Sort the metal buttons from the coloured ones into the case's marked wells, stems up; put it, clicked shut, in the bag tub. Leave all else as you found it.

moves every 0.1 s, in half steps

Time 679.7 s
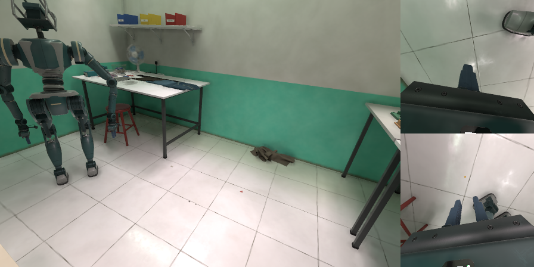C526 R304723671500600500501500400028e308595689 L120734643500600500559500419000e123605631

hold
hold
R501500503
hold
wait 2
L496486499
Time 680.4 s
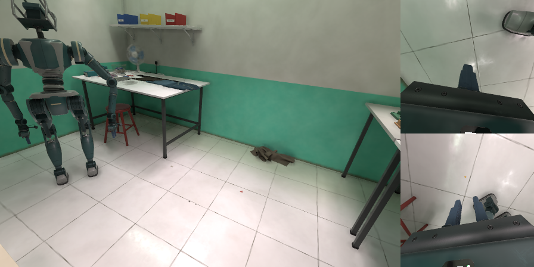C526 R304723671500600500501500400028e308595689 L120734643500600500559500419000e123605631

R501502503 L492472497e450472500
R502502504 L489464498e443466488
R502502504 L493464500e452470478
R502502504 L491464503e458470477
R502502504 L489460502
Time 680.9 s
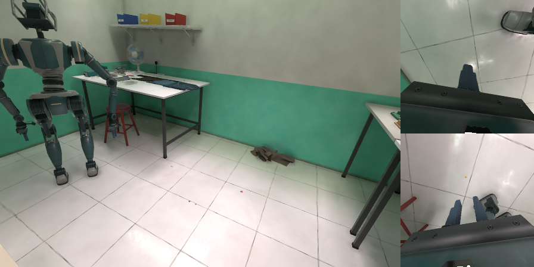C526 R304723672500600500501500400028e308595689 L118725643500600500559500419000e111597628

R503504509 L483436501
R505504511 L478418500
L484440502
R502500501
L501500498
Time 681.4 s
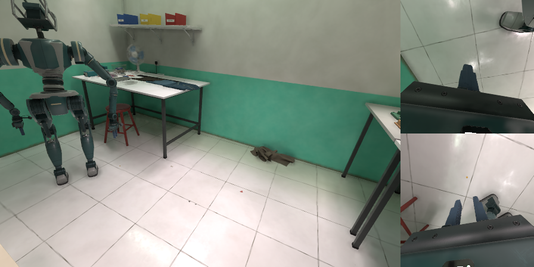C526 R305724674500600500501500400028e308595689 L114712643500600500559500419000e099586621

hold
R500502500
R500506500 L500504500
R500512500e500512500 L500512500e501510503
R500520500e502520504 L500520500e499520502
R500528500e502528504 L499528502e497528501
